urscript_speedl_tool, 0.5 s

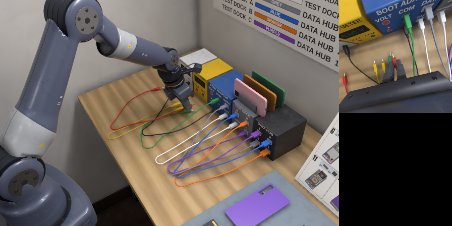R -8 717 850, 25 96 14, 49 0 -87, 10. Camera 771, -6 66 75, 100 9 0

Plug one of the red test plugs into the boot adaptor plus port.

speedl(in_tool([0.091, 0.015, 0.058, 0.01, 0.02, -0.01]), a=5)
rq_move(255)
